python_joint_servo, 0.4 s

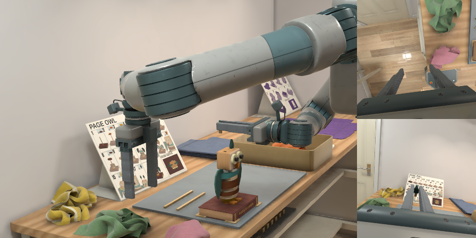R joints 41 25 -99 129 -55 -105 -98, 524 -59 294, 100 0 -1, 0 -100 4, 16. L joints 67 68 -79 116 78 -85 50, 499 402 229, -1 0 -100, 4 -100 0, 88. Torso joints 883. Base. Camera -331 1461 680, 55 -81 -20, -83 -55 -3
right.servo_j([0.712, 0.436, -1.733, 2.243, -0.954, -1.828, -1.710])
right.gripper.move(0.016)
left.servo_j([1.163, 1.186, -1.371, 2.018, 1.360, -1.478, 0.867])
left.gripper.move(0.088)
torso.move(0.883)
base.move(0.000, 0.000, 0.000)

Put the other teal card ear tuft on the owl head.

right.servo_j([0.540, 0.431, -1.671, 2.155, -1.084, -1.689, -1.662])
right.gripper.move(0.000)
left.servo_j([1.163, 1.184, -1.372, 2.014, 1.360, -1.478, 0.865])
